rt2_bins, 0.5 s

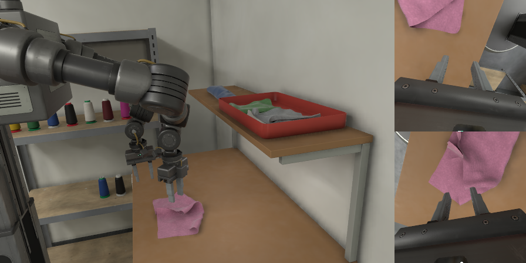R 451 -111 109, 0 0 -100, 70 72 0, 40. L 356 107 91, 6 0 -100, -100 2 -6, 47. Base. Camera 358 -959 592, 20 93 -30, 97 -23 -7

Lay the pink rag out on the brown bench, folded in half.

0 104 109 118 128 129 62 163 131 113 117 129 131 128 157 128 128 128
